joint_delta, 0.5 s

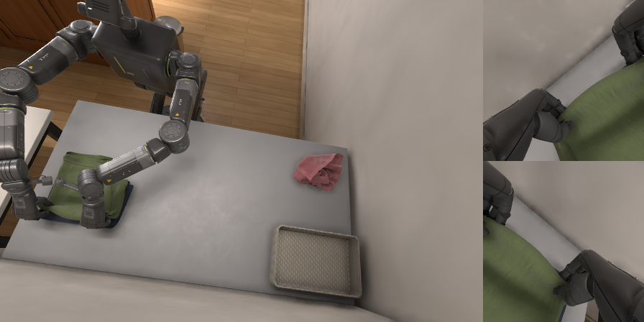R joints 106 13 -107 44 -84 54 -158, 732 -103 66, -9 1 -100, 97 21 -9, 6, tips 17 29 126, 21 51 126, 3 49 126, -13 48 122, -28 49 110. L joints 102 15 -94 58 70 -66 53, 705 82 64, -8 -4 -100, -99 -7 8, 3, tips 22 -37 124, 22 -57 126, 4 -52 128, -12 -48 122, -27 -49 109. Torso joints 187. Base. Camera 712 532 1039, -38 1 -92, -27 96 12

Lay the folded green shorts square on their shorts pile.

R475464514419519510448494t504547477i497476488m503487493r500499500l500500500 L486476507440514505459497t498462480i497525488m501516491r500500500l500500500 B500500500
